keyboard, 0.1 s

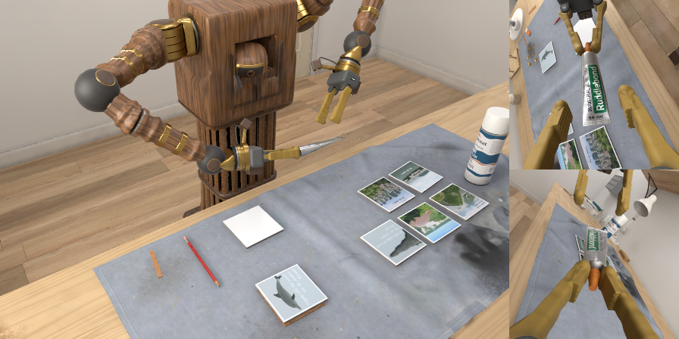R 94 605 917, 96 8 27, 27 -47 -84, 12. L 192 544 994, -38 71 -59, -36 48 80, 58. Camera 731, 0 58 81, 100 0 0

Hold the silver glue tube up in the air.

R> x12
